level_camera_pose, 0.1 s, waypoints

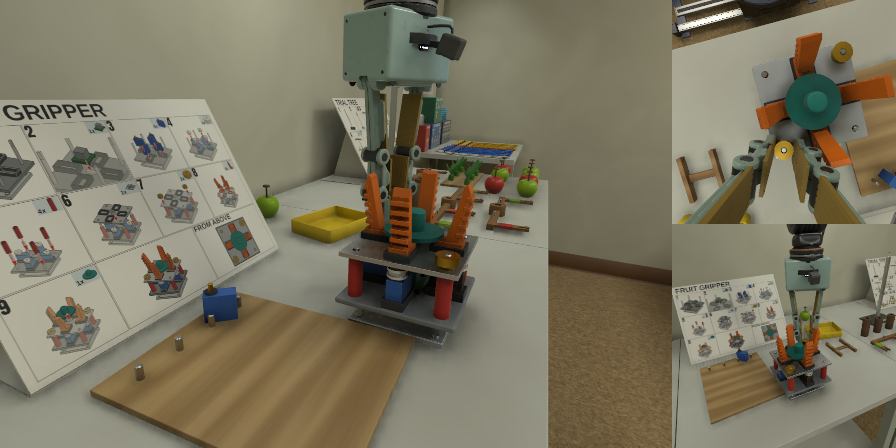R 77 148 542, 0 100 0, -76 0 -65, 25. Base. Camera 278, 1 31 95, 100 -2 0
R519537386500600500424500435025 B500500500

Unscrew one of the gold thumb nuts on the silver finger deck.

R519537386501600497412499452031
